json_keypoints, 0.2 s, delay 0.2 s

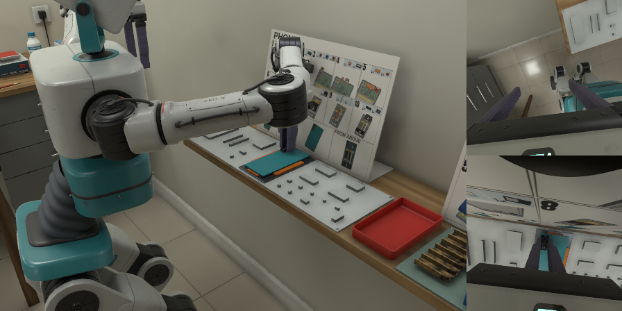R 506 -121 28, 0 0 -100, 17 -99 0, 16. L 235 281 218, 0 0 -100, 0 -100 0, 128. Base. Camera -87 -1009 569, 38 79 -47, 89 -45 -4
{"right": {"points": [506.3, -120.3, 148.3, 502.7, -102.8, 28.3, 508.8, -138.6, 28.4]}, "left": {"points": [234.6, 281.0, 337.8, 234.6, 207.0, 217.8, 234.7, 355.0, 217.9]}, "base": [0.0, 0.0, 0.000]}

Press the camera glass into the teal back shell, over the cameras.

{"right": {"points": [506.0, -120.6, 146.4, 502.8, -104.3, 26.4, 508.6, -137.4, 26.4]}, "left": {"points": [234.6, 281.1, 337.8, 234.6, 207.1, 217.8, 234.6, 355.1, 217.8]}, "base": [-0.1, 0.0, 0.000]}
